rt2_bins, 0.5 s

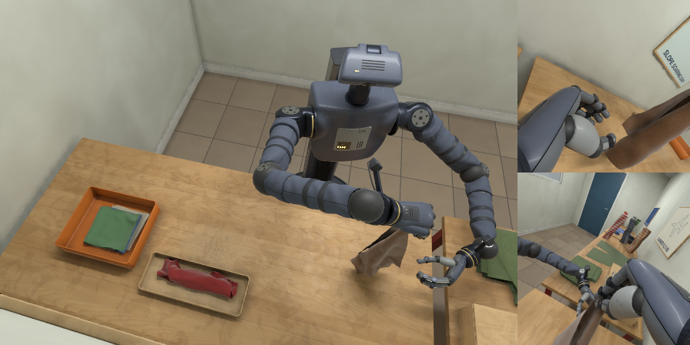R 522 30 451, -17 35 -92, 22 93 31, 0, tips 14 39 125, 21 49 125, 4 48 127, -13 47 121, -28 49 109. L 573 155 162, -28 -94 -18, -96 28 0, 26, tips 15 -27 124, 21 -68 125, 4 -68 125, -12 -67 121, -28 -70 110. Base. Camera 842 -374 1219, -53 2 -85, 6 100 -1

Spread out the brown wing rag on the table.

0 127 127 136 127 129 142 254 128 128 128 128 128 128 128 128 128 128 128 128 128 128 128 125 136 135 127 128 138 185 128 128 128 128 128 128 128 128 128 128 128 128 128 128 128 128 128 128
